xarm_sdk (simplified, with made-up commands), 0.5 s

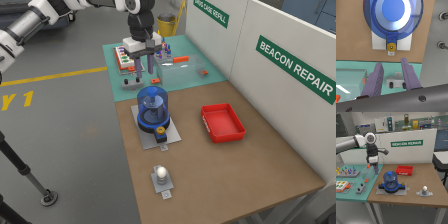R 713 -149 940, 0 1 -100, -100 -8 0, 33. Camera 481 -725 1322, 36 64 -68, 88 -48 1
arm.set_servo_cartesian([712.5, -148.8, 939.9, -179.9, 0.3, -85.4])
arm.set_gripper_position(251)

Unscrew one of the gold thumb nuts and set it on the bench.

arm.set_servo_cartesian([712.4, -151.9, 855.1, -179.9, 0.3, -85.9])
